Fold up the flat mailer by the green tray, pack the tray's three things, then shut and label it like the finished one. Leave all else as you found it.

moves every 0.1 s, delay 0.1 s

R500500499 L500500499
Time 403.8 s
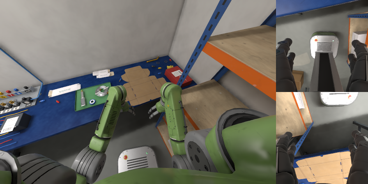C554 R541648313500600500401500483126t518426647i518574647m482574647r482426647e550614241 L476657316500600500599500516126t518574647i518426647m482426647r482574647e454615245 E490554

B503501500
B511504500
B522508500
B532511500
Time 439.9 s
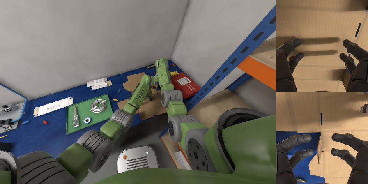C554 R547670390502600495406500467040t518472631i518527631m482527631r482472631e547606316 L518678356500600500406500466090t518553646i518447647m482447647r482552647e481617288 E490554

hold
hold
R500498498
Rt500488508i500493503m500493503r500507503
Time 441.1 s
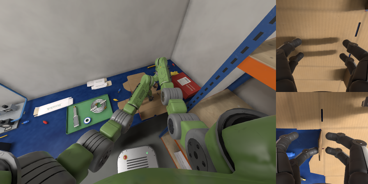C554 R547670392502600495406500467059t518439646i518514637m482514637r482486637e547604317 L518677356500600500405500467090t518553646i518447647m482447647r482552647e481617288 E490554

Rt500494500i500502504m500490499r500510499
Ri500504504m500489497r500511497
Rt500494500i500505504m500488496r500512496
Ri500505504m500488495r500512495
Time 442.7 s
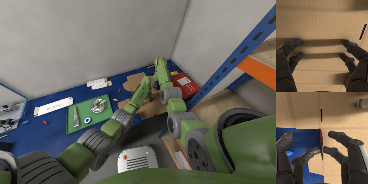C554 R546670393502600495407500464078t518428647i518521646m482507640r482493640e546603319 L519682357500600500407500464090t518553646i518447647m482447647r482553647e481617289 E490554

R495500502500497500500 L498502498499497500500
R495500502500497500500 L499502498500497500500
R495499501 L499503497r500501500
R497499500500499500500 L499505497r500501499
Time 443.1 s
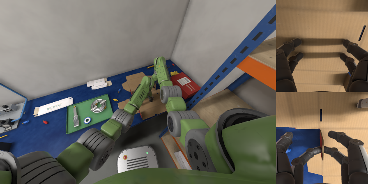C554 R544670394502600495408500460078t518428647i518521646m482507640r482493640e546602320 L519682357500600501408500460090t518553646i518447647m482447647r482553647e481617289 E490554

L498508497
L498510497
L498511497499499500500
R499500500 Lr500499501
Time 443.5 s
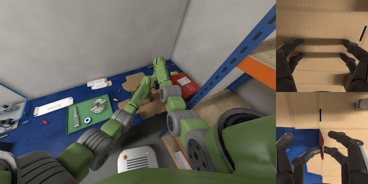C554 R544670395502600495409500459078t518428647i518521646m482507640r482493640e546602321 L519682357501600501408501460090t518554646i518448646m482448647r482554645e482617289 E490554

Lm500499500
L497511496t500499501
Lr500498502
R501500500500501500500 L497512496t500498501
R504500501500503500500 L497513496r500497502
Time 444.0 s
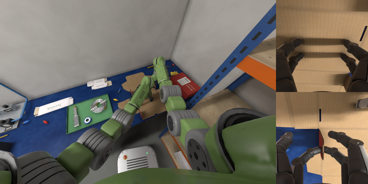C554 R544670395502600495409500460078t518428647i518521646m482507640r482493640e546602321 L519682358500600501409501460090t518554647i518448646m482448647r482554646e482617290 E490554

R505499499500503500500 Li500498501
R504498495 Lm500498500
R504498492 L497514496499500500500r500496502
R504499490
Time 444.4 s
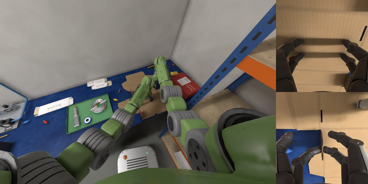C554 R546669394502600496407500462078t518428647i518521646m482507640r482493640e547603320 L520682358500600501409501460090t518554647i518448646m482448647r482554646e482617290 E490554

R504500489 Lt500498500
R505500488 Lt500498500
R506501486 Li500497501m500501500r500495502
R506502485
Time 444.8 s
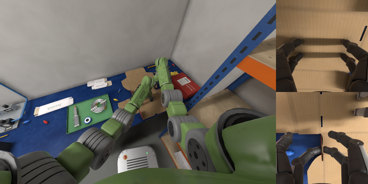C554 R547668390502600496407500462078t518428647i518521646m482507640r482493640e548606316 L520682358500600501409500460089t518553647i518448646m482446647r482555646e482616290 E490554

R505502488 Lr500494502
Li500496500
Lt500501499
R500502498 Lr500493501
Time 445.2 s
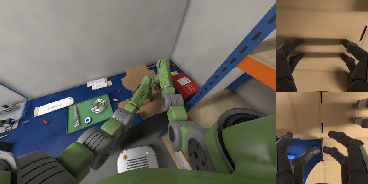C554 R549668386502600496407500462078t518428647i518521646m482507640r482493640e548609312 L520682358500600501409500460088t518552647i518448647m482447647r482555647e482616290 E490554

Lt500501500i500496500
hold
Li500495501
R502503494 Lr500493502
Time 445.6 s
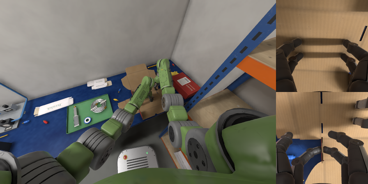C554 R549668386502600496407500462078t518428647i518521646m482507640r482493640e549609312 L520682358500600501409500460089t518553647i518448646m482447646r482554646e482617290 E490554

R505505487 Lr500492502
R508508481499500501500
R508511480500500502500
R508513481502500505500 Lr500492502
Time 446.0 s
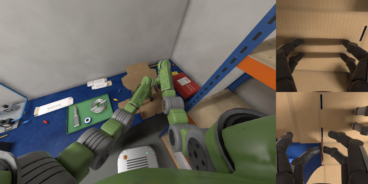C554 R551669382501600496407500462078t518428647i518521646m482507640r482493640e550612307 L520682358500600501409501460089t518553647i518447647m482447646r482554646e482617290 E490554

R508515483504500509500
R507517486505500511500 Lr500491502
R506517488506500512500
R504517490506499511500 Li500495500
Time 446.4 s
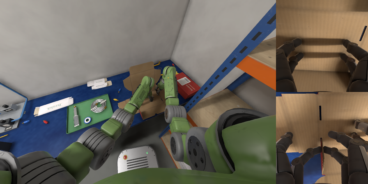C554 R554675375487599504408490462078t518428647i518521646m482507640r482493640e554622295 L519682358500600501409501460089t518553647i518447647m482447647r482554646e482617290 E490554

R503516492504499509500
R502512494502500506500
R501508497501500503500 Li500495501
Rt501496499 Lr500491503
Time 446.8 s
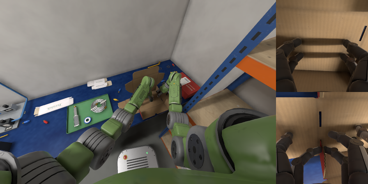C554 R555678373477597511410483460078t518427646i518521646m482507640r482493640e556625291 L519682358500600501409500460090t518553647i518447646m482447647r482553646e482616291 E490554

Rt501493498
Rt501490496 L498514497
Rt502488495 Li500496500r500492502
Rt502489494
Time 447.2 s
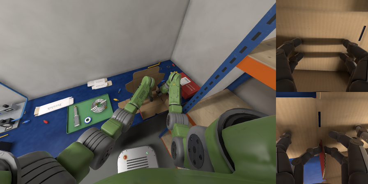C553 R555679373478597511410484460082t518424646i518521646m482507640r482493640e556625291 L520682358500600501409500460091t518553647i518446647m482447647r482552647e483616291 E491554

hold
Lr500493501
Rt499513505 Li500497500
Rt498521508
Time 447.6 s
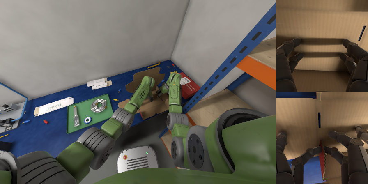C554 R555679373477597511410483460090t520416641i518521646m482507640r482493640e556625291 L519682358500600501409500460091t518553647i518446647m482447647r482553647e483616291 E491554

Rt497527509
Rt497528508 Li500496500
hold
Rt499522507
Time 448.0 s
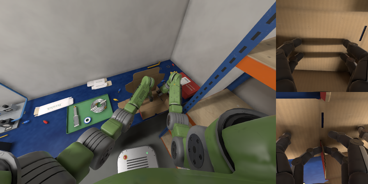C554 R556679373479597511409485460080t517426646i518521646m482507640r482493640e555625291 L519682358500600501409500460089t518553647i518448647m482447647r482554647e482616291 E490554

hold
L497512496r500490501
L497506496
L498499496i500495500r500490501
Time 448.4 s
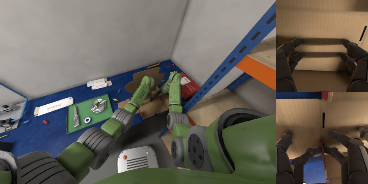C554 R556679373479597511409485461079t518427647i518521646m482507641r482493640e555625291 L519682358500600501409500460090t518553647i518447646m482447646r482553647e481617290 E490554

L499492497
L499488499i500500499
L499491499i500503500r500505500
Li500504500r500508499
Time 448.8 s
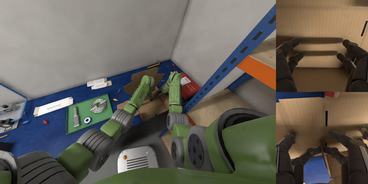C554 R555679372479597511409485460072t517434649i518521646m482508641r482493640e555625290 L518678356500600500409500459093t518553647i518444646m482447647r482545647e481617289 E490554

R497507496
hold
hold
L501497489500501500500t500498500i500502500m500501500r500499500
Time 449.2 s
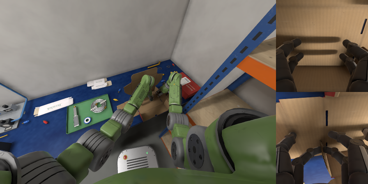C554 R555679372479597511410485460071t517434649i518521646m482508641r482493640e555625290 L519678357500600500409500460090t518553647i518447646m482447647r482552647e481617289 E490554

L503494478500502500500t500492500i500507500m500507500r500493500
L500493475500502500500t500488495i500513495m500512495r500488495
L494492477500502500500t500490495i500513493m500512494r500488493
L486493482t500494495i500513488m500512488r500488488
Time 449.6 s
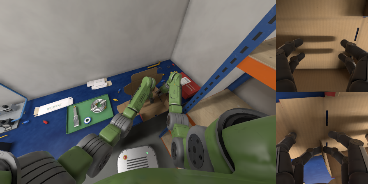C554 R555679372479597511410485460071t517435649i518521646m482508641r482493640e555625290 L519676348500600501408500462071t518543644i518456644m482456644r482543644e479623281 E490554

L480494485t500495494i500512488m500513488r500488488
L478494488t500490489i500509491m500511490r500490491
L477494489t500489490i500503495m500504495r500497495
L477495489i500502499m500502499r500498499
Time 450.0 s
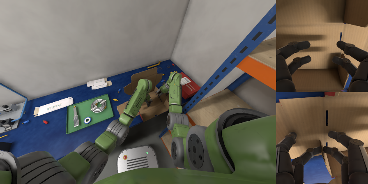C554 R555679372479597511410485460071t517435649i518521646m482508641r482493640e555625290 L511673342501600501407501463047t518533635i518471631m482471631r482530631e473627275 E490554

L478495488t500497502i500505498m500505498r500495498
L487496483t500498506i500516494m500515494r500484494
L496497478t500506504i500500501m500501500r500499500
L503498476t500501496i500496502m500496502r500504502
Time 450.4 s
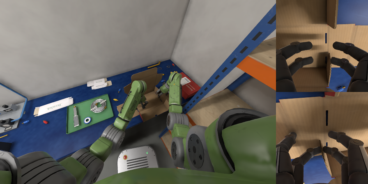C554 R556679372479597511410485460071t517435649i518521646m482508641r482493640e555625290 L504671336501600501407501462033t518528636i518479627m482479628r482521628e469630269 E490554

L508498476t500499494r500508503
L510498476t500497496
L510499478i500505498m500505498r500495498
L506499487t500499500i500499500m500499500r500501500
